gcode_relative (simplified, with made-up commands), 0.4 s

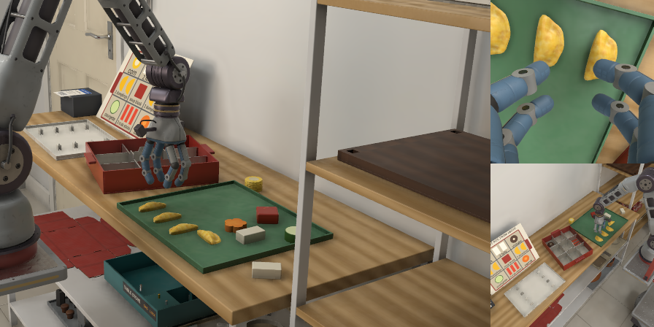R 720 68 86, -8 -8 -99, -25 97 -6, 38, tips 18 -27 146, 18 27 147, -18 27 147, -18 -27 146. Base. Camera -50 -1326 657, 55 77 -31, 82 -57 4

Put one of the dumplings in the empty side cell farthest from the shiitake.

G91 G1 X-16.5 Y-35.1 Z-1.2 A3.8 B-3.6 C-12.1 S38.4
